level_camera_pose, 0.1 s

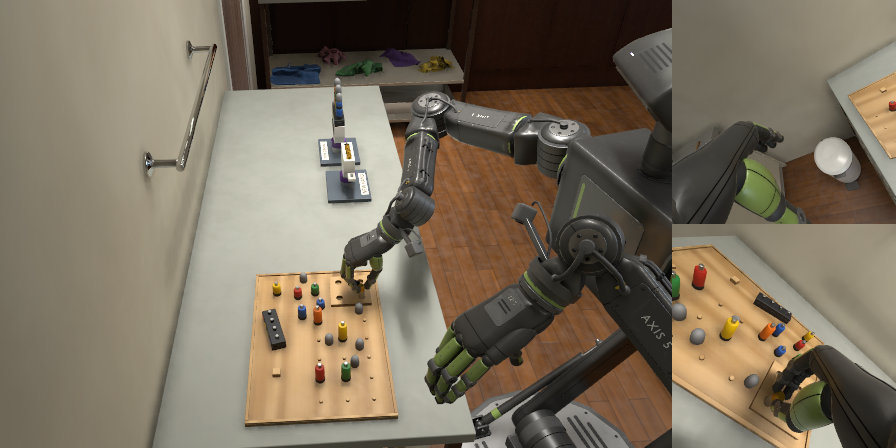R 47 897 946, -1 100 1, -100 0 -9, 6, tips 15 36 124, 24 57 125, 6 56 125, -10 41 57, -21 41 52. L 172 613 489, 0 100 0, 96 0 28, 96, tips 15 12 123, 21 -106 124, 4 -106 125, -13 -107 122, -28 -104 102. Base. Camera 949, -1 61 79, 100 1 0
R512724487499600501400500491006t500500500i500500500m500500500r500500500l500500500 L543653372500600500596500528096t500500500i500500500m500500500r500500500l500500500 B500500500

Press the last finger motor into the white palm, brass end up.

R512724486499600501400500491000t500510497i499494498m500495498r499501500l500501500
